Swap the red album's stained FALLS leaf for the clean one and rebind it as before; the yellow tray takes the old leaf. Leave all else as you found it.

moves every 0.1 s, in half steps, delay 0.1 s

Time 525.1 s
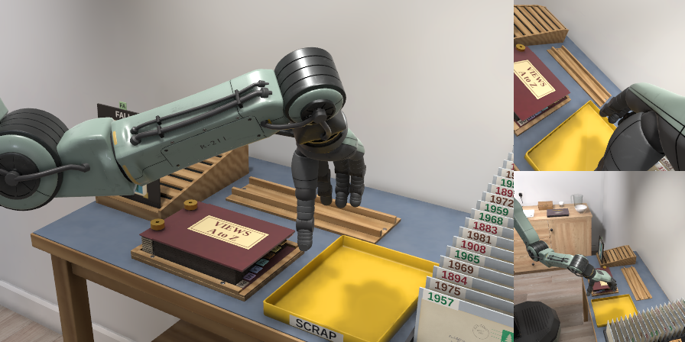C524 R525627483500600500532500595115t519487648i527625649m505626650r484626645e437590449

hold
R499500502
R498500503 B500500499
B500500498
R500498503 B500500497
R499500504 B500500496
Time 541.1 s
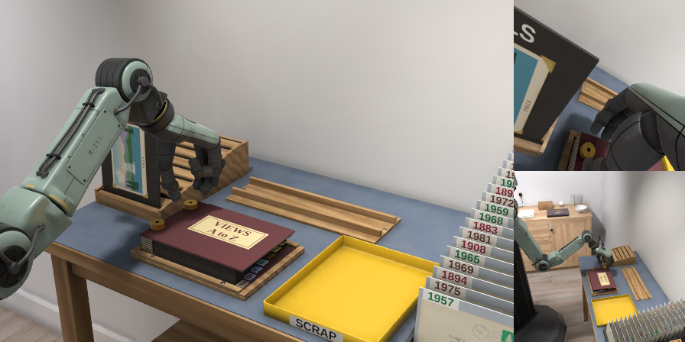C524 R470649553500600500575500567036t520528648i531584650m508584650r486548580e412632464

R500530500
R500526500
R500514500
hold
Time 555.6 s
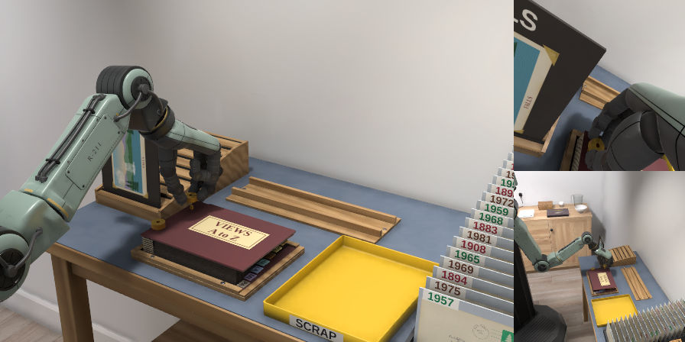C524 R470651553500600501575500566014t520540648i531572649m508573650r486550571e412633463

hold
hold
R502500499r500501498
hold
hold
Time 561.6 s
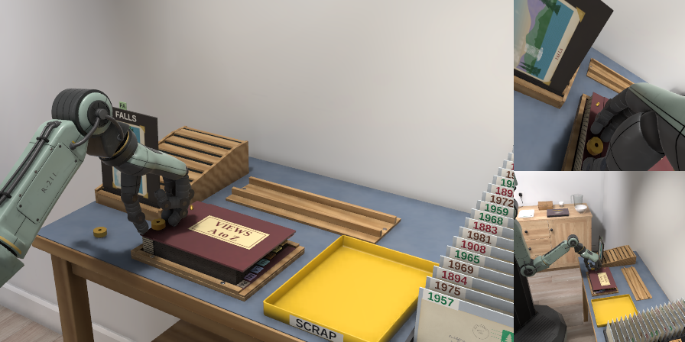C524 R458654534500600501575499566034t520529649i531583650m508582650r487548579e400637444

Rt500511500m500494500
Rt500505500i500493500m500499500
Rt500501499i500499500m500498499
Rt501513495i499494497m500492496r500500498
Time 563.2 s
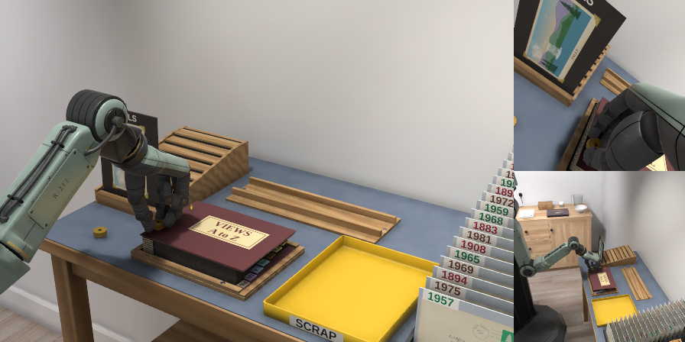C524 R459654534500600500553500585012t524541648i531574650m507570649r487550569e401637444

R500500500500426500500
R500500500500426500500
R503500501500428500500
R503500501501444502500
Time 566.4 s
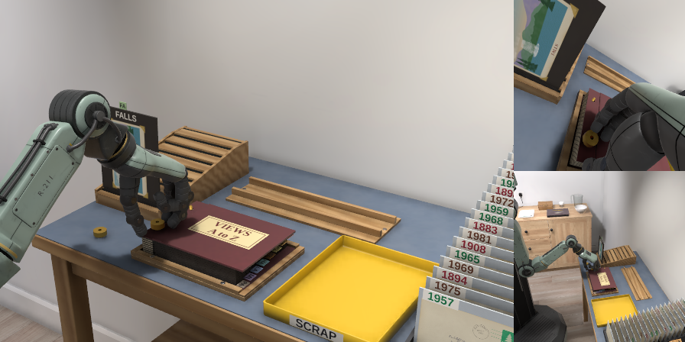C524 R456654530500600501576499565039t519529649i532590651m508584650r487549580e399638442

R487506554i499493499m501494499
R571512543i500499500m501489499
R605502504
R582500457m500499500
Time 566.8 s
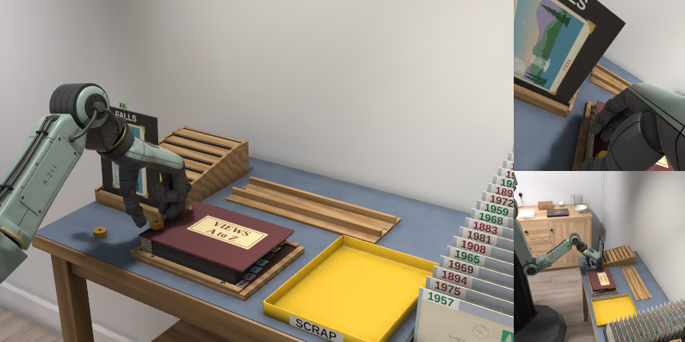C524 R459654540500600500575500566037t521527649i531583650m508583650r487549580e401637448

R509500441m500501500
R430498454t490514498
R400500496t498504499m500501500
R420502542
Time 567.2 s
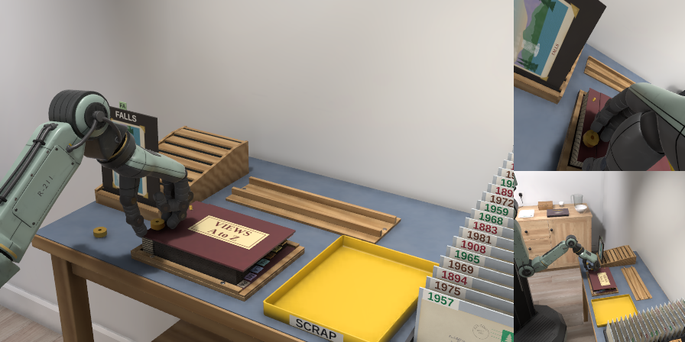C524 R455654530500600501576499565039t519529649i532591651m508584650r487549580e399638442

R486506557t501499500i498492499
R571508543i499498499m501486497
R605500504m500496499
R582498457i500501500m499500500
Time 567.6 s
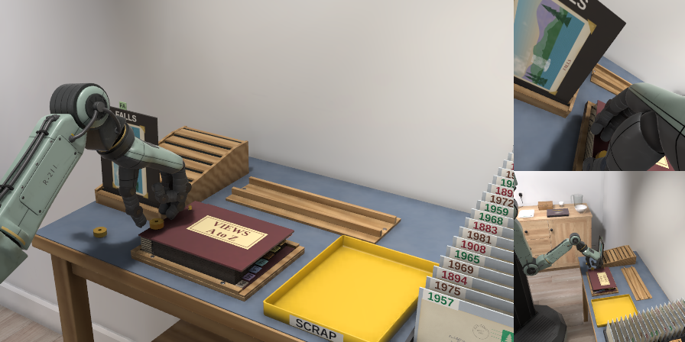C524 R459654540500600500575500566036t521527649i530583650m509583649r487549580e402637448

R509498441m500501501
R430500454t490514499
R400502496t497505499
R421500539t499501500
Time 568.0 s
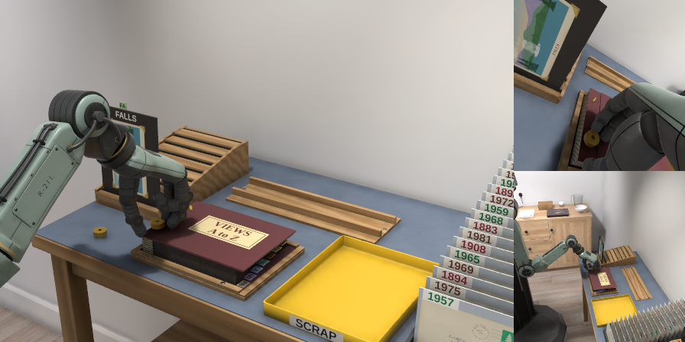C524 R454654531501600501576498565043t519529649i531591651m507591652r487549580e398638440

R488504556t501499500i499491499m501492498
R571504543i500498500m500485496
R604498502m500496498
R582498457m499500500
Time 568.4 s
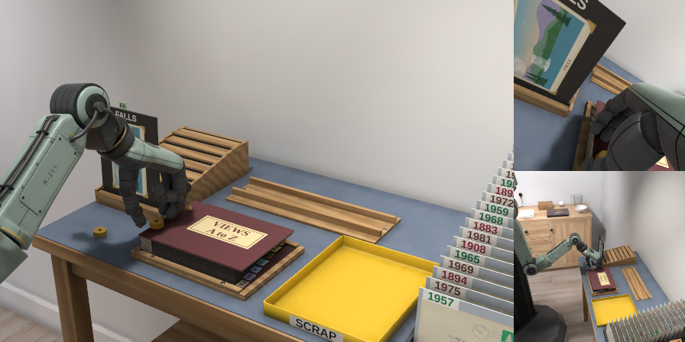C524 R459654539500600500575500566036t521527649i530583650m508582649r487549580e402637448

R510500443t493505499m500502501
R430500454t490513499
R400500496t498505499
R420500542t500501500
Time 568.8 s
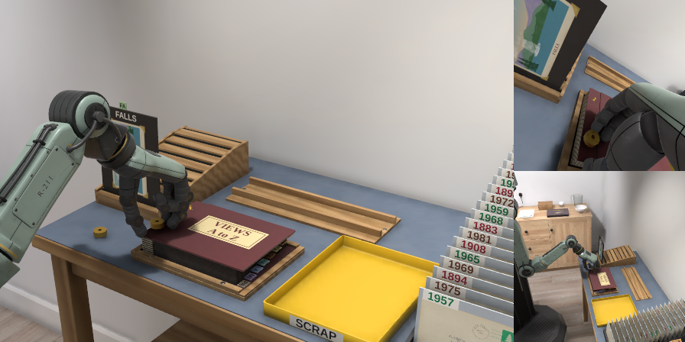C524 R455654530500600501576499566040t518529649i531591651m508585650r487549580e399638442

R488504556i499491498m501492498
R571504543i500498500m500485497
R604498502m500496499
R582498457i500501500m500500501
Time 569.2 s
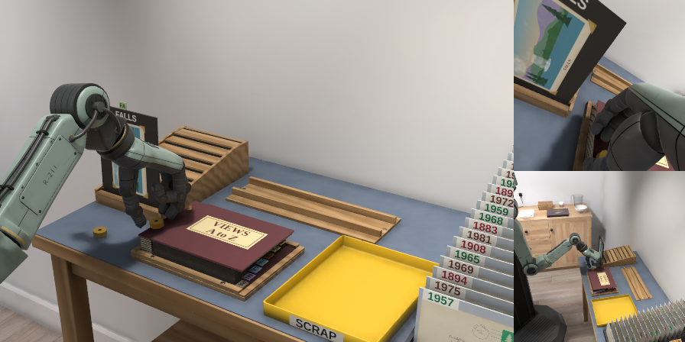C524 R459654540500600500575500566036t520527649i531583650m508582650r487549580e402637448

R509498441m500501500
R430500454t491513498m500501500
R401500498t498504499
R420500542t500501500
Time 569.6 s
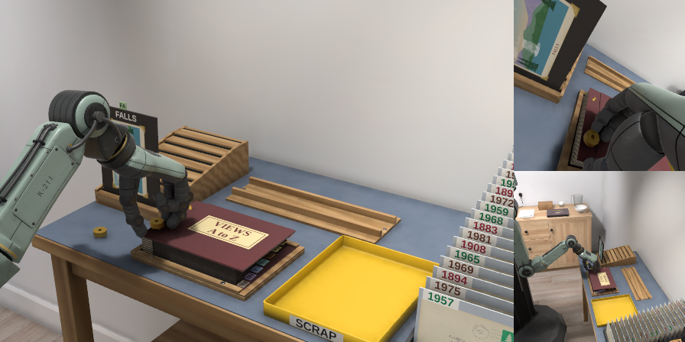C524 R455654530500600501576499566040t518529648i531591651m508584650r487549580e399638442

R488504556t501499500i499491499
R571504543i500498500m501485497
R604498502t501499500m500495499
R584498458i500501500m500499500
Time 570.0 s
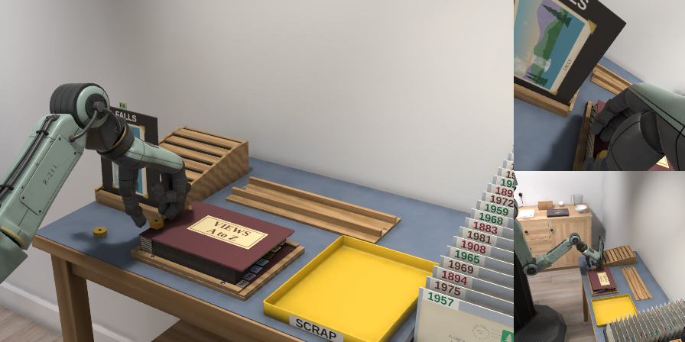C524 R459654540500600500575500566036t520527649i531583650m508583650r487549580e402637448

R524500456m500502500
R463500486t491514499
R449500503t498505499
R476500504t500501500
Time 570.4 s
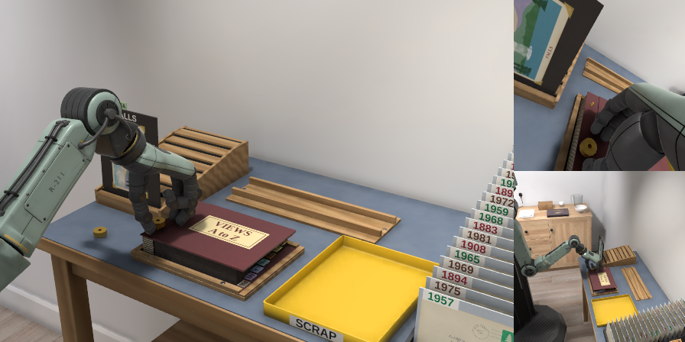C524 R460654534500600501575500566036t519529649i531584650m508584649r487549580e401637445

R496500502
hold
hold
R485500487
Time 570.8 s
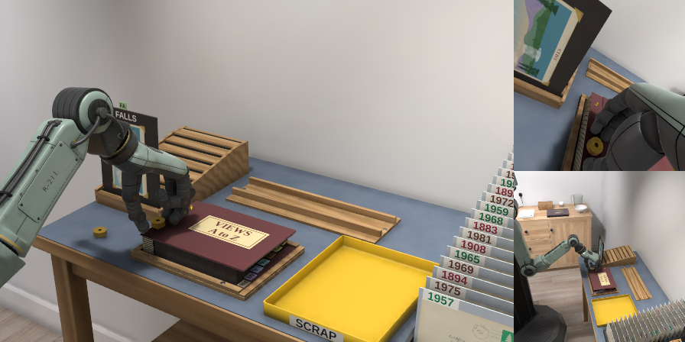C524 R458654534500600501575500566036t519529648i531584650m508584649r487549580e400637445

R463500471
R450500491
R445502533m500495499
R492504552i499494499m500487497
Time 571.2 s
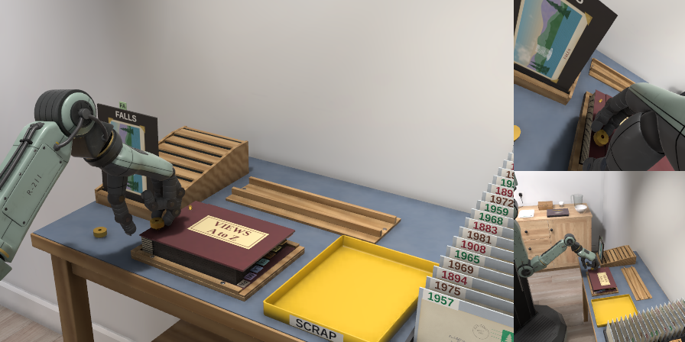C524 R450654534500600501575499566042t519529648i531585650m508596652r487549580e398638442

R572502545i500499500m500484497
R605500504m500495499
R582500457m500501500
R508500440m500503501
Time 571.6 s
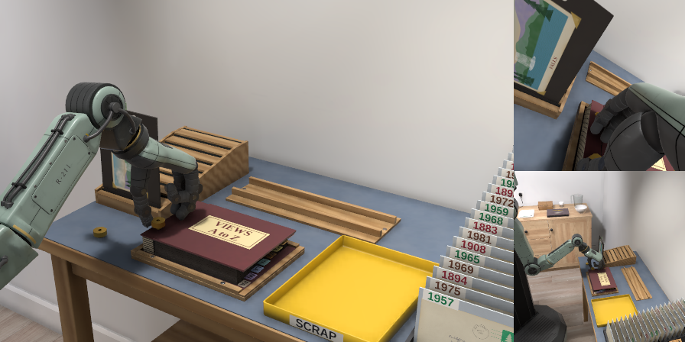C524 R463654538499600500575501566044t530519650i531583650m508581649r487549580e403637450

R429498453t490514498
R398500497t498505499
R418500543t500501500
R488504556i499492499
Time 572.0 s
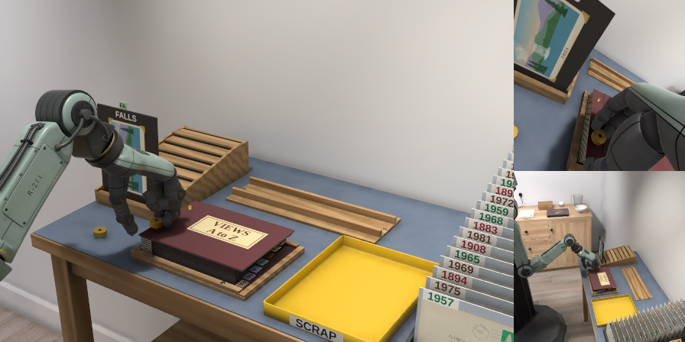C524 R450654534501600501576499565042t519529648i531585650m508596652r487549580e398638442

R573504542m501486497
R604498502i500499500m500496499
R580498458i500501500m500499500
R507500442m500501500
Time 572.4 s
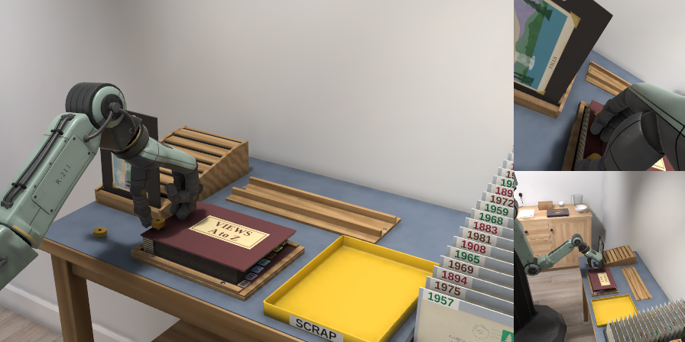C524 R463654538499600500575501566046t529518650i531583650m508583649r487549580e403637450

R430500454t491514498
R400500496t498504499
R420500542t500501500
R488504556t501499501i499492499
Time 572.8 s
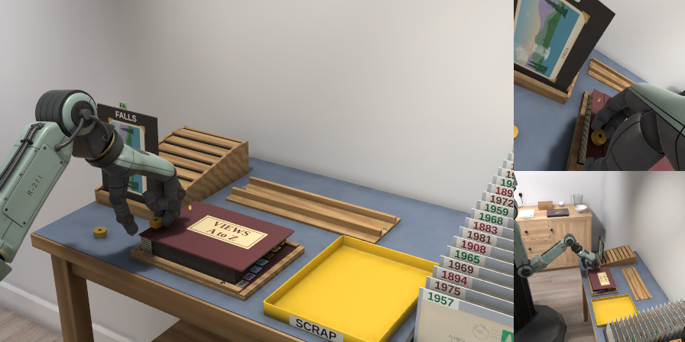C524 R452653532501600501576498565043t518530648i531587650m507596652r487549580e398638441

R573504542m500486498
R604500502i500499500m500497499
R582500457m499500500
R524498456i500501500m500501500
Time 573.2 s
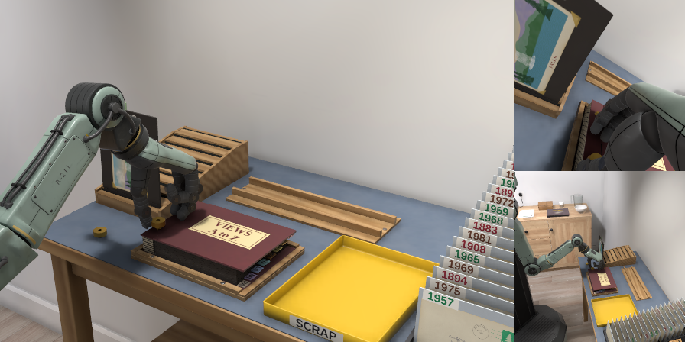C524 R463654537499600500575501566046t526518650i531583650m508582649r487549580e403637449

R462498488t495513498
R447502504t499504499
R474500505t500500499
Rt501499500
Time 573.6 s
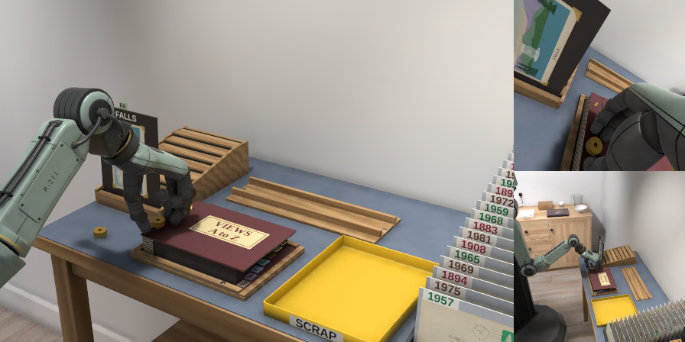C524 R458654534500600501575499566035t519530648i531584650m508583649r487549580e400637445

hold
hold
hold
R498500501
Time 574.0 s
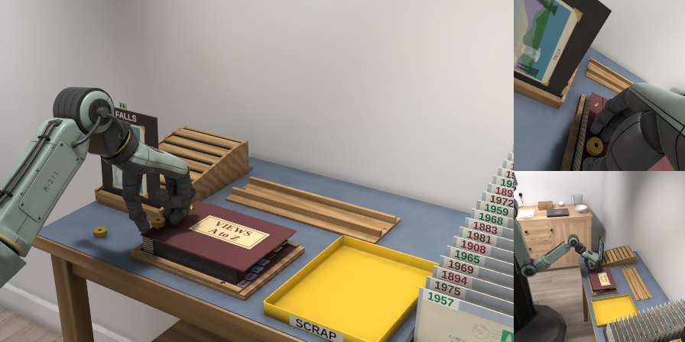C524 R459654534500600501575500566036t519529648i531584650m508583649r487549580e401637445

hold
hold
hold
R498498501t500504500i500496500m500496500
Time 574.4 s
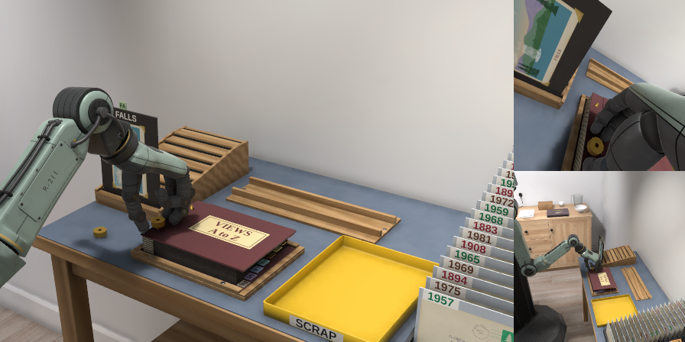C524 R458654534500600501575500566036t519529649i531584650m508583649r487549580e400637445

Rt500507500i500493500m500493500
Rt500510500i500490500m500490500
Rt500504500i500495500m500495500
Rt500503500i500495500m500495500
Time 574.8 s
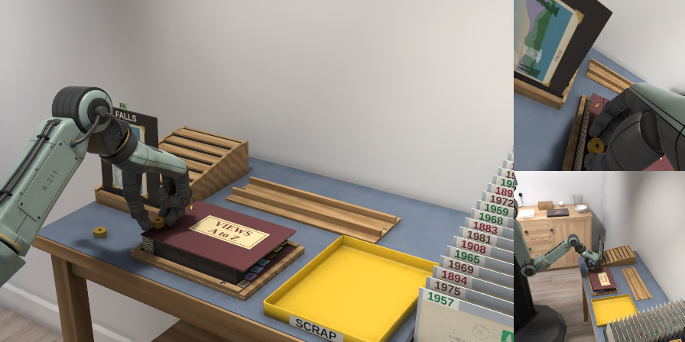C524 R458654534500600501575500566020t520537649i531576650m508575650r487549580e401637445

Rt500502499i500499499m500499499
Rt501508498i499497499m500497499r500500497
R500496500t501514496i499495498m499494497r500500496
R500492500i499494498
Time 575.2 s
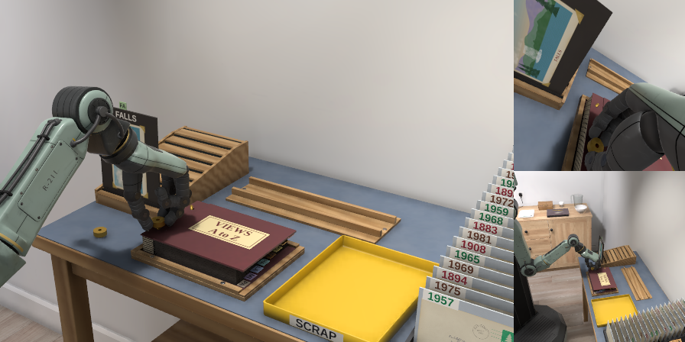C524 R458654534500600500575500566018t520538648i531575650m508574650r487549578e401637445

R500488500t501513496i499492498m499493497r500500497
R500488500r500500497
R500492500r500500497
Rr500501497
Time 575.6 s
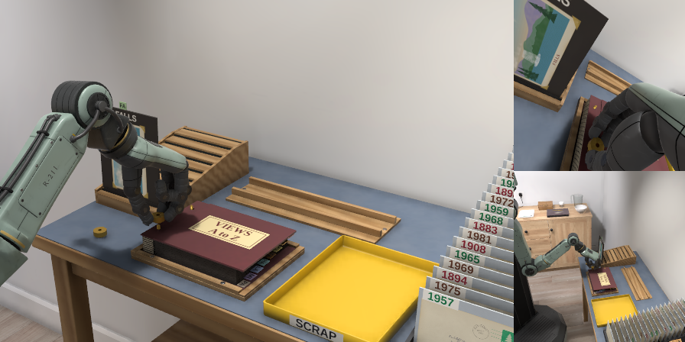C524 R458651534500600501575500566015t520539648i531574650m507573649r487549573e401637446

Rt500512497r500501497
hold
Rr500501497
hold
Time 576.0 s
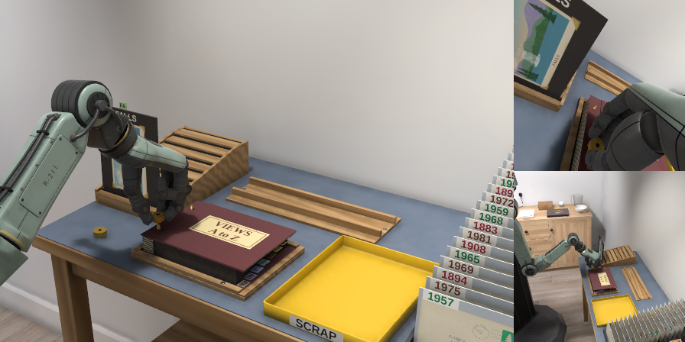C524 R458651534500600501575500566015t520539648i531573650m507573649r487550571e401637446

hold
R502500499t499512496r500501498
hold
hold
hold
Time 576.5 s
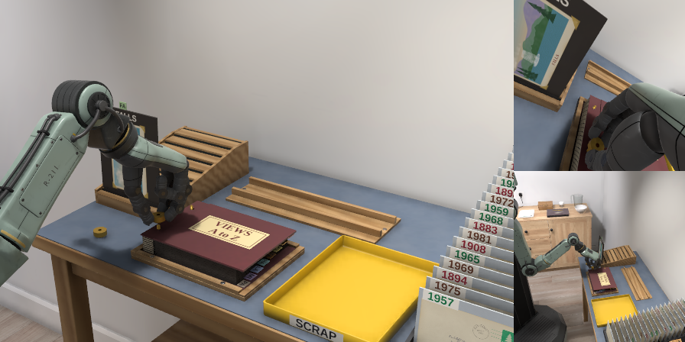C524 R458651534500600501575500566015t520539648i531573650m507573649r487551567e401637446

R479498507
R459498516
R445502520
R444508521500496500500
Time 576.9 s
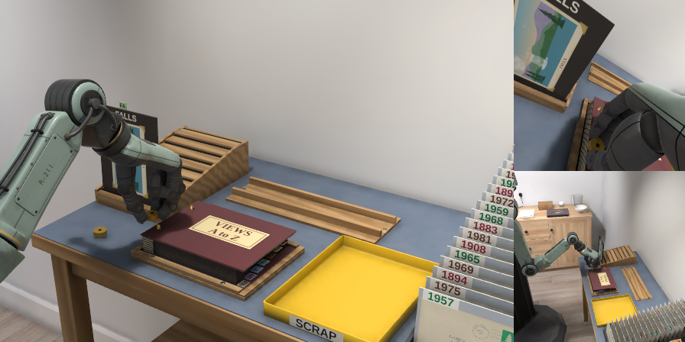C524 R454651536500600501575500566015t520539648i531573650m507573649r487552567e400637446

R451524517500484500500
R462540513500470500500
R471548508501466502500
R478550505501470502500
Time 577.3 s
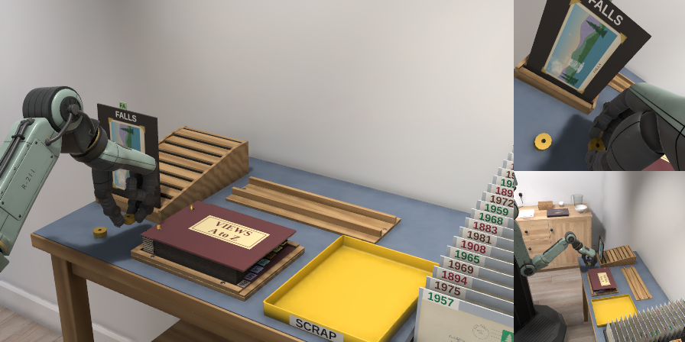C524 R443656540501600500567500574015t520539648i531573650m507573649r487552567e398638443

R488544503501482502500
R496532500
R500516500
R500506500t498511497m501494498
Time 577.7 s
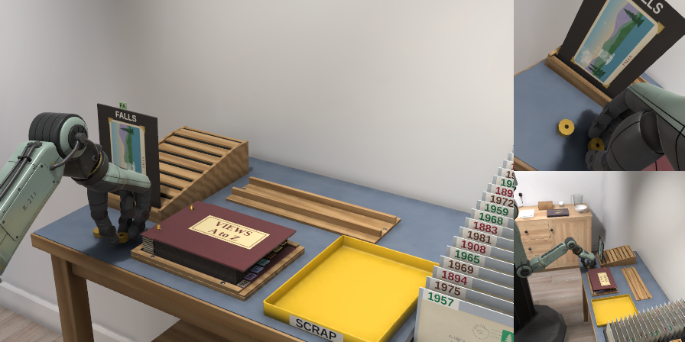C524 R440666540500600500555500583015t520539648i531573650m507573649r487552567e396638438

hold
hold
Rt500506498i499497499m500497499
Rt501501500i500501500m499500500
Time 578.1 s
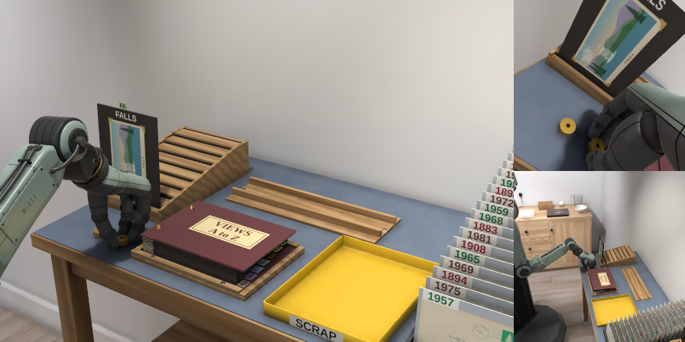C524 R440666541500600500556500583015t519539648i531573650m508573649r487552567e396638438

Rt501500500
Rt501500500i500501500m500501500
Rt500500499i500501500
Rt500499500i500501500m500501500
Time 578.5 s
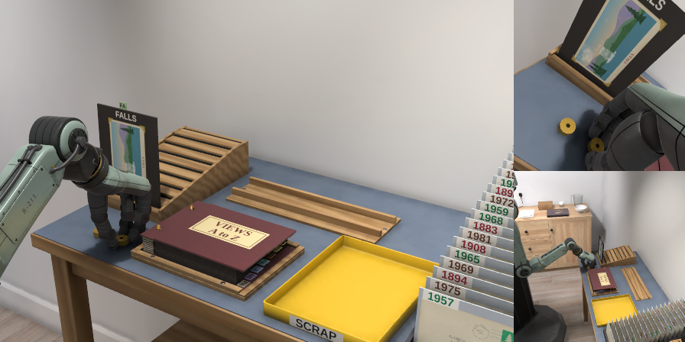C524 R440666540499600500556500583018t519537648i531575650m507575650r487552567e396638438

Rt500495500i500506500m500505500r500500501
Rt500491500i500510500m500510499r500498506
Rt500490500i500508500m500508500r500497508
Rt500492500i500503500m500504500r500497508
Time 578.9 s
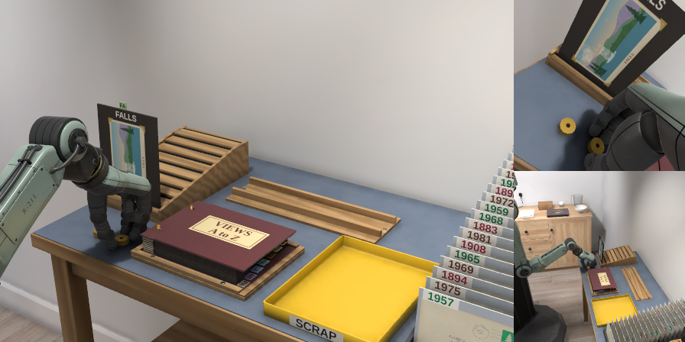C524 R440666540499600500556500583029t519533648i531581650m508580649r487551569e396638438

Rt500498500r500499506
Rt500501500r500500504
R500490500
R500474500r500500502
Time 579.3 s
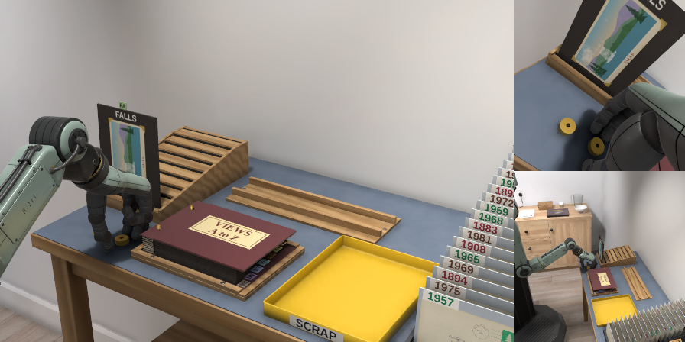C524 R440666541499600500556500583038t519527648i531584650m508584649r487548578e396638438

R500458500t501506499i499497499m500497499r500500499
R502448499t500500501i499500500m501500500r500500501
R510448498t500502500i500499500m500499500r500501500
R520458496t500506499i500497500m500497500r500500498
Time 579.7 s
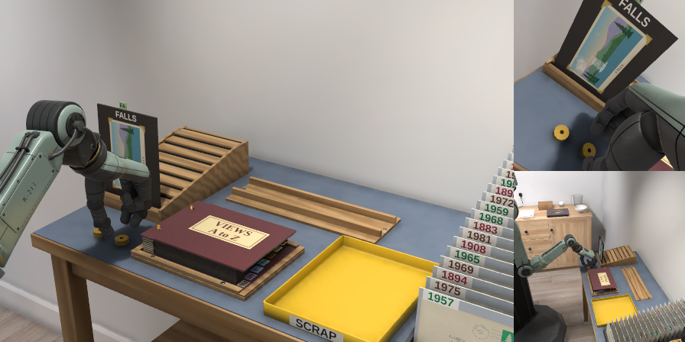C524 R440658540500600501556500583033t520530648i530582649m508583649r487548579e397638441

R534472494t500499500i500501500m500501500r500500501
R552484490m500502501r500500501
R570494484
R581498481
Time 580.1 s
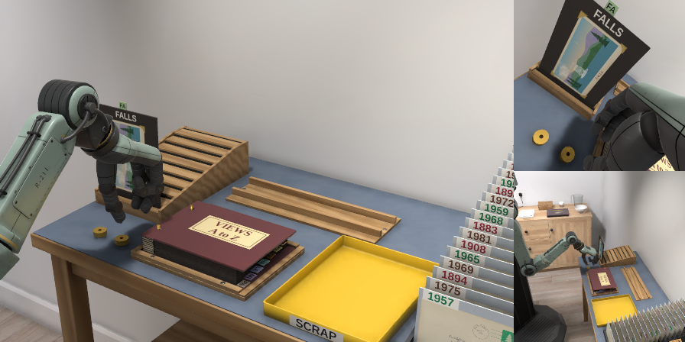C524 R448651539499600501556500583034t520530648i530583649m508583649r487548580e400637445

R585500480
R586500482
R586500482
R586498482
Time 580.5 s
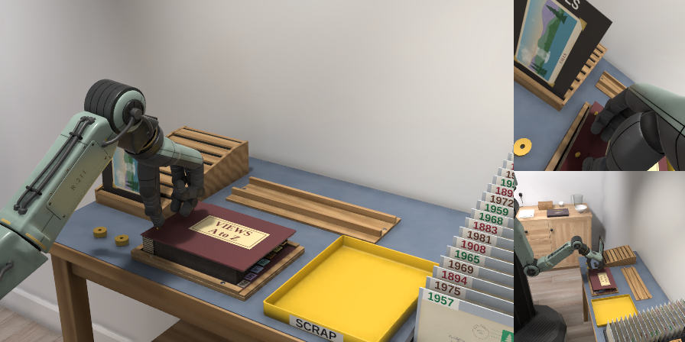C524 R468651534499600501555500583036t520529648i530584650m508584650r487549580e408636450

R573500483
R555500486
R534498492
hold
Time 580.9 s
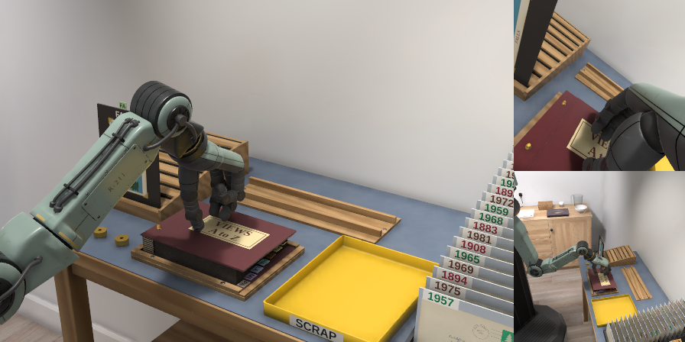C524 R482651531499600500555500583036t520529648i530584650m508584650r487549580e414635452

R500500500
hold
R500500500
Rt500498501i501504501
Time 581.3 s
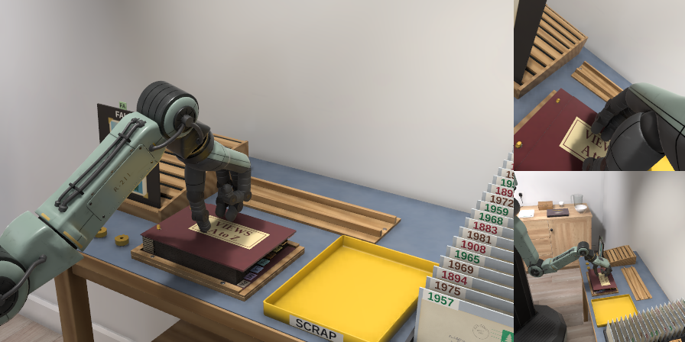C524 R484651531499600500556500583036t520529648i530584650m508584650r487549580e415635452

Rt499481502i500518500m500513500r500500507
Rt500456497i499548491m500538496r498511532
Rt500440484i498556483m498554487r496555554
Rt499451479i497546480m497554478r497597536
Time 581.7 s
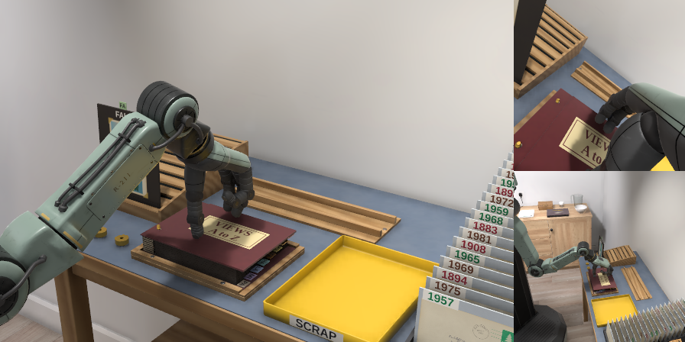C524 R484651531499600500556500583098t519498649i530618646m508610649r485553603e415635452

Rt499472482i497523486r499593506
Rt500489490i498512491
Rt501496495m500506495r501517491
Rt501497496r501505497
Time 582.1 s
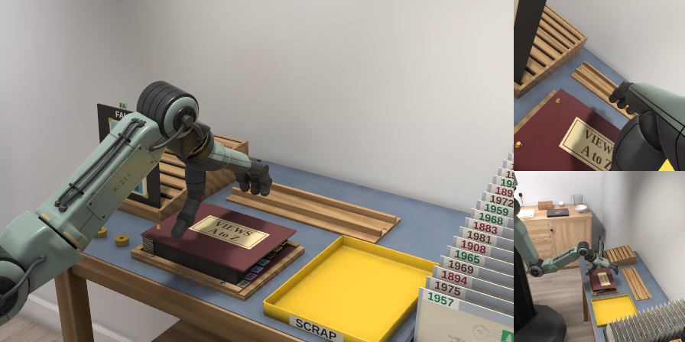C524 R484651531500600500556500583115t519458628i527653628m505654628r483654624e415635452

R500502500t500504502i500498502m500498502r500499501
R500512500i500495505m500495505r500496505
R500524500
R500532500t500502501i500498501m500499500
